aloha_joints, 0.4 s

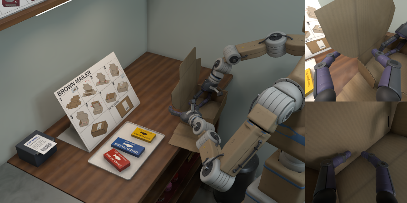R joints 80 -6 -109 43 -42 11 68, 525 27 27, 21 43 -88, 15 87 46, 24, tips 0 -21 145, 0 20 147. L joints 10 39 -45 110 15 -19 124, 498 184 114, 90 -40 -19, -41 -91 0, 80, tips 0 48 146, 0 -48 147. Torso joints 557. Base. Camera -350 1149 1058, 59 -55 -58, -68 -73 0
[0.171, 0.686, -0.787, 1.913, 0.257, -0.333, 2.161, 0.64, 0.000, 0.048, 0.146, 0.000, -0.048, 0.147, 1.404, -0.106, -1.903, 0.748, -0.728, 0.188, 1.178, 0.19, 0.000, -0.021, 0.145, 0.000, 0.020, 0.147, 0.557, 0.000, 0.000, 0.000]

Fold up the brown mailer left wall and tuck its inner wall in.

[-0.038, 0.795, -0.803, 2.167, 0.342, -0.339, 2.050, 0.63, 0.000, 0.048, 0.146, 0.000, -0.048, 0.147, 1.393, -0.108, -1.910, 0.737, -0.722, 0.192, 1.171, 0.28, 0.000, -0.033, 0.149, 0.000, 0.020, 0.147, 0.557, 0.000, 0.000, 0.000]
